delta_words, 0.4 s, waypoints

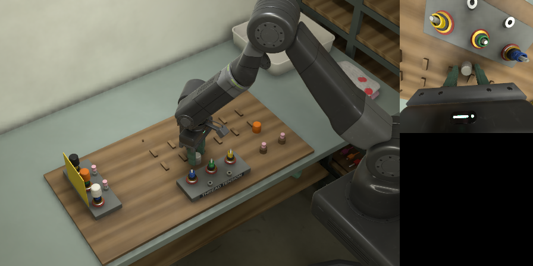R -13 1276 1199, 0 100 0, -49 0 -87, 39. Base. Camera 2091, 0 70 71, 100 0 0

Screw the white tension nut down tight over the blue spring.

R down 3 ccw 1 close 17 B500500500
